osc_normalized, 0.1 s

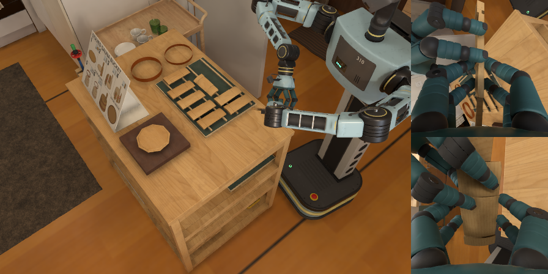R 408 -32 229, 42 54 -73, 22 -84 -50, 50, tips 19 -33 131, 19 33 131, -19 34 131, -19 -34 131. L 441 -28 243, -47 -54 -70, 42 56 -72, 7, tips 19 11 130, 19 -12 131, -19 -10 131, -19 11 131. Base. Camera 1043 643 1328, -23 -52 -82, -89 46 -5

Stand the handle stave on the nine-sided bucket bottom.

[-0.001, -0.005, 0.000, 0.000, 0.000, 0.000, 0.37, 0.000, 0.000, 0.000, 0.000, 0.000, 0.000, 0.000, 0.000, 0.000, 0.000, 0.000, 0.000, -0.001, -0.005, 0.000, 0.000, 0.000, 0.000, 1.00, 0.000, 0.000, 0.000, 0.000, 0.000, 0.000, 0.000, 0.000, 0.000, 0.000, 0.000, 0.000, 0.006, 0.039, -0.024]
